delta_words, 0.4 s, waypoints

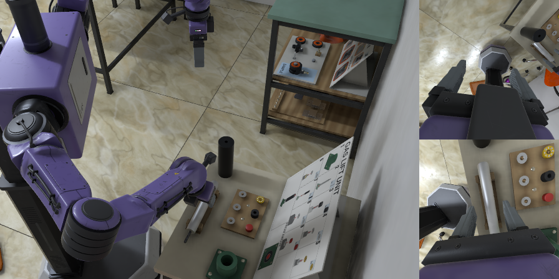R -33 1024 725, 13 94 32, 92 0 -38, 56. L -40 755 1071, 0 100 0, 6 0 -100, 94. Base. Camera 1106, -1 73 69, 100 1 0

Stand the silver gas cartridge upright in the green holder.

R down 54 near 1 L right 0 B500500500
